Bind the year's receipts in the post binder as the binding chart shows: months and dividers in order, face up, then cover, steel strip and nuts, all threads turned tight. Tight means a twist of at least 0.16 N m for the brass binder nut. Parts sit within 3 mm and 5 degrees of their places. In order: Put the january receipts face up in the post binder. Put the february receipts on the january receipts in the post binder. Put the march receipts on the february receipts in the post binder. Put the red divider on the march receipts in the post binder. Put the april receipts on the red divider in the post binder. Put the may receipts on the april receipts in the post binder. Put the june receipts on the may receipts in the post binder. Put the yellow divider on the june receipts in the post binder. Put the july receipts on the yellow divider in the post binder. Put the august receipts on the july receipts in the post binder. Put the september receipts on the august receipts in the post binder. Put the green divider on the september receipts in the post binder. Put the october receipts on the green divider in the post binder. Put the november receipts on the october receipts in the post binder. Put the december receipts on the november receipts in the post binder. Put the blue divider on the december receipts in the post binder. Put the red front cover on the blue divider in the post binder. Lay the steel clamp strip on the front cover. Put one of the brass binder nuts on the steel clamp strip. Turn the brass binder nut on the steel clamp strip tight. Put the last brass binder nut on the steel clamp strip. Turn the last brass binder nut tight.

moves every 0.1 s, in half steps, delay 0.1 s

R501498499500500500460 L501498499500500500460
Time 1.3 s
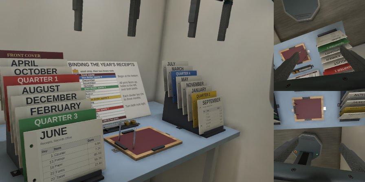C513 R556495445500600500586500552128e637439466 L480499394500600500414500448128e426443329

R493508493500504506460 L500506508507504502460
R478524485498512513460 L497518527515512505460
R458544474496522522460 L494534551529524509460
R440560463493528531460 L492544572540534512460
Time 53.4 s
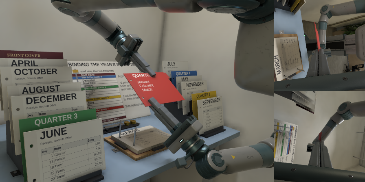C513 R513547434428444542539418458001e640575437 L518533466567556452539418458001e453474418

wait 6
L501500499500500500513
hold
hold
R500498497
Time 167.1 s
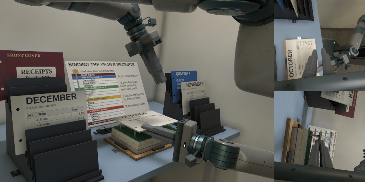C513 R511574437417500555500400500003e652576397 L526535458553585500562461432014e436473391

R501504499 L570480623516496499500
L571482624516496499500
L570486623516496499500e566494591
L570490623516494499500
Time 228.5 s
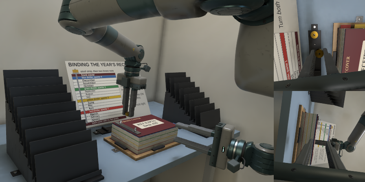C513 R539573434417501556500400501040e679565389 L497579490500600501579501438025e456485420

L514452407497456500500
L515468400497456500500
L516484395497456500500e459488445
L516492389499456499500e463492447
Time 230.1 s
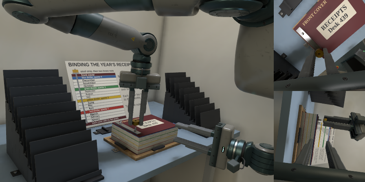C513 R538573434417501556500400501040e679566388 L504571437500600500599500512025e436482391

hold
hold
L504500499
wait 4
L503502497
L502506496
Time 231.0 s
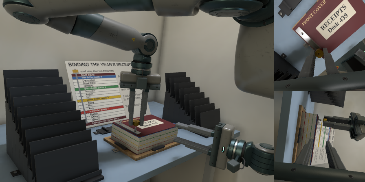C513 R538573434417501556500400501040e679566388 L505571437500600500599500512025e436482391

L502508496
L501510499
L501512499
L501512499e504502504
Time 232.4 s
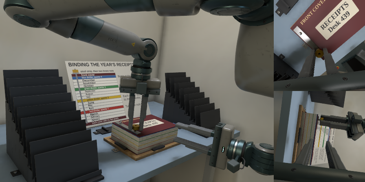C513 R538573434417501556500400501040e679565389 L505575436500600500599500512025e437484391

L501498501500592500500
L501498501500626500500e503466516
L503498500501636499500
L503498500501640499500e506462516
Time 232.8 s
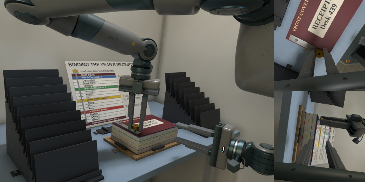C513 R538573433417501556500400501040e679565389 L505575436500600500592500462025e437480393

L503498500500640500500
L503498500500640500500e506460519
L503498500500640500500
L503498500501640499500e509464516
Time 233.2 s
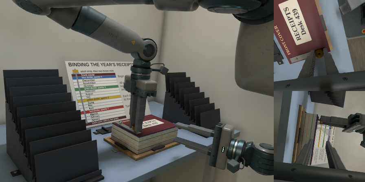C513 R538573434417501556500400501040e679565389 L505575436500600500544500410025e438475395

L503498500500640500500
L503498500500640500500e510458520
L503498497500640500500
L503498497500640500500
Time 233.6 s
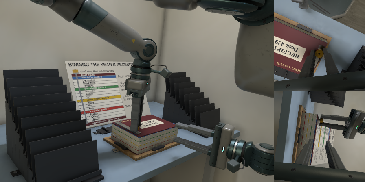C513 R538573434417501556500400501040e679565389 L505575436500600500463500407025e439469398

L503498497500642500500e516464521
L503498497500642500500e517460522
L503498497500640500500
L501500499500640500500e517460522
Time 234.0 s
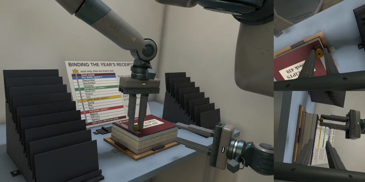C513 R538573434417501556500400501040e679565389 L505575436500600500406500465025e442462402

L501500499500640500500
L501500499500640500500e523458525
L501500499500632500500
L500500497500594500500
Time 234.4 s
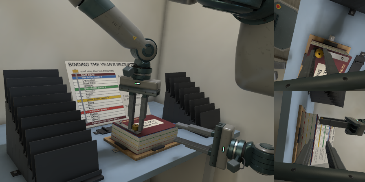C513 R539573434417501556500400501040e679565389 L505575436500600500411500545025e445456406

L500500497500550500500
hold
hold
hold
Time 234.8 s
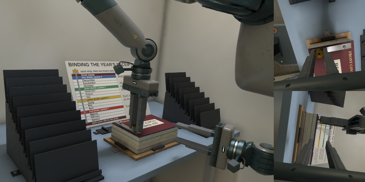C513 R539573434417501556500400501040e679565389 L505575436500600500437500577025e447452408

hold
L501498499500500500500
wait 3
L501498499500500500510
hold
hold
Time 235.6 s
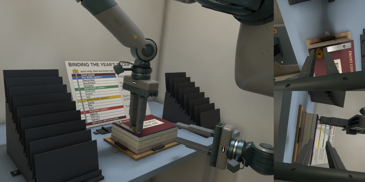C513 R539573434417501556500400501040e679565389 L505575436500600500437500578035e447452408

hold
L501498499500482500500e485520486
L501500499500440500500e469554469
L500500497500398500500e455584449
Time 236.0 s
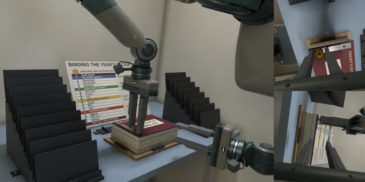C513 R539573434417501556500400501040e679565389 L505575436500600500436500577035e447453407

L499500499500372500500
L499500499500364500500
L500500500501362501500
L501500499500360500500
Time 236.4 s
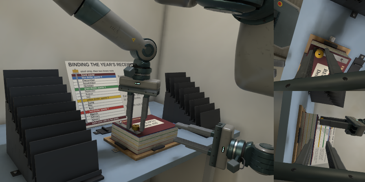C513 R538573434417501556499400501040e679565389 L505575436500600500402500521035e441465400

L501498499500360500500e490540480
L501498499500360500500
L501498499500362500500e494534484
Re499504499 L503500500500362500500
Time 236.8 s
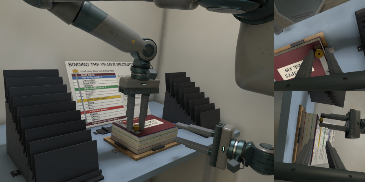C513 R538573434417501556500400501040e679565389 L505575436500600500419500442035e438473396

L501500499500362500500
L501498499500360500500e492532483
L501498499500360500500
L501498499500360500500
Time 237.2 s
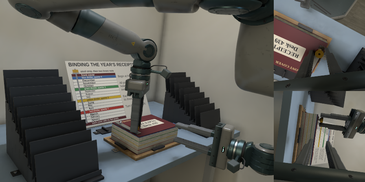C513 R538573434417501556500400501040e679565389 L505575436500600500487500401035e437479393

L503500500500362500500
L501498499501362501500e498534486
L501498499501362501500
L501498499500360500500
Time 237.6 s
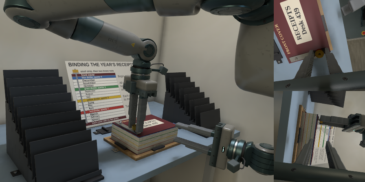C513 R538573434417501556500400501040e679565389 L505575436500600500564500423035e437485391

L501498499500360500500e501536486
L501500499500360500500
L503500500500362500500e503534489
L501500499500362500500
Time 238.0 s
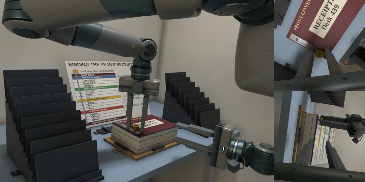C513 R538573434417501556500400501040e679565389 L505575436500600500600500495035e437491388

L501498499500360500500e503530489
L501498499500360500500
L503498500500360500500
L501500499499362501500e506538489
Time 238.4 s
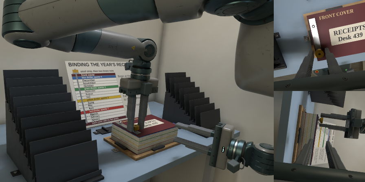C513 R538573434417501556500400501040e679565389 L505575436501600500571499570035e437497386

L501498499499362501500
L501498499500378500500e508530490
L501498499500420500500
hold
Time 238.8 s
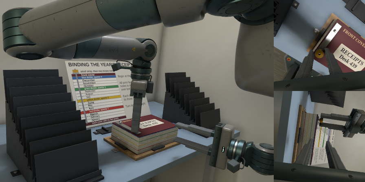C513 R538573434417501556500400501040e679565389 L505575436501600500499500600035e438504384

hold
hold
hold
L503498500501500501465
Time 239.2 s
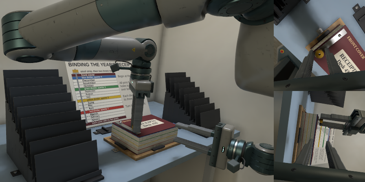C513 R538573434417501556500400501040e679565389 L505575436501600500482500598035e438505383

hold
hold
L503498500500500500500
L503498500500502500500
L503498500500536500500
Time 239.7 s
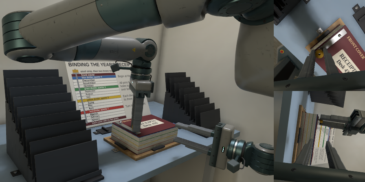C513 R538573434417501556500400501040e679565389 L505575436500600500482500598025e438505383

L501500499500580500500e497478508
L501500499500616500500
L501498499500632500500
L503498497500636500500e494462514
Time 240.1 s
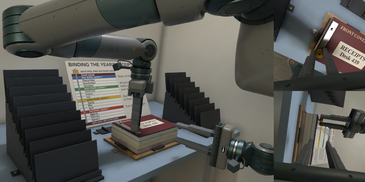C513 R538573434417501556500400501040e679565389 L505575436500600500529500596025e438502384

L503500497501636501500
L503500497501638501500
L503500497500638500500e496462514
L503500497500638500500
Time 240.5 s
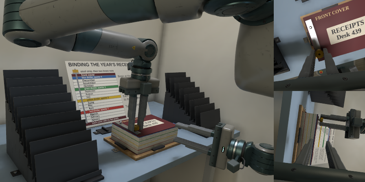C513 R538573434417501556500400501040e679565389 L505575436500600500589500545025e437496387

L501498499500638500500
L501498499500638500500e499464514
L500500497500638500500
L500500497500636500500
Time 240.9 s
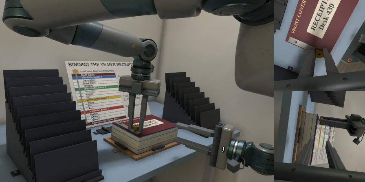C513 R539573434417501556500400501040e679565389 L505575436500600500594500466025e437490389

L500500497500636500500e502466514
L500500497500638500500
L500498497501638501500e505462517
L500498497501638501500
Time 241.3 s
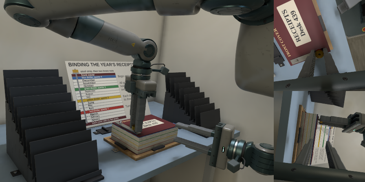C513 R539573434417501556500400501040e679565389 L505575436501600500539500408025e437484391

L499500499501638501500
L500498500501638501500e507460520
L500498500501638501500
L500498500501636501500
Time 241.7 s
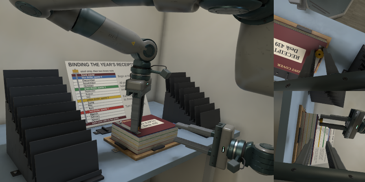C513 R539573434417501556500400501040e679565389 L505575436501600500460500408025e437478394

L500498500501636501500e509464519
L500498500501638501500
L500498500501638501500
L500498500501638501500e512464519
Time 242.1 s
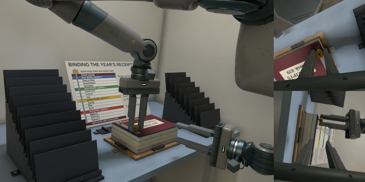C513 R538573434417501556500400501040e679565389 L505575436500600500403500476025e439470398

L500498500501638501500
L500498500500638500500e514456522
L501498501500634500500
L503498500501600501500
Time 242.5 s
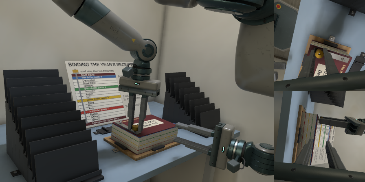C513 R538573434417501556500400501040e679565389 L505575436500600500411500545025e441465400

L503498500501556501500
hold
L503498500500506500500
hold
